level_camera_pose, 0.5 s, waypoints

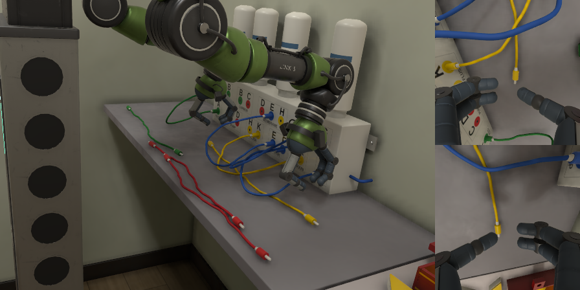R 229 369 818, 22 98 0, 83 -19 52, 26, tips 0 -22 129, 12 21 130, -12 21 131. L 25 361 1194, 19 97 16, -96 21 -18, 26, tips 0 22 129, 12 -21 130, -12 -21 131. Base. Camera 436, 3 34 94, 100 -9 0
R557592454522598500583481552026t500500500i500500500m500500500 L506590548519597516404521482026t500500500i500500500m500500500 B500500500

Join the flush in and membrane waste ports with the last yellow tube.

R557597450518598494592486536026i500499500 L506597547510598516405514474027t500501500
